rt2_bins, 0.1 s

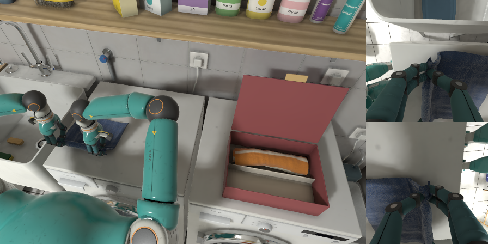R 396 104 49, -2 0 -100, -100 3 2, 0, tips 0 -10 145, 12 5 147, -12 8 147. L 400 285 50, -2 0 -100, 100 -1 -2, 0, tips 0 8 145, 12 -5 147, -12 -4 147. Base. Camera -37 -333 835, 63 14 -76, 21 -98 0

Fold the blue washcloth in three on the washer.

0 136 128 128 128 128 128 255 128 128 128 128 128 128 128 128 128 136 128 128 128 128 128 254 128 128 128 128 128 128 128 128 128 128 128 128
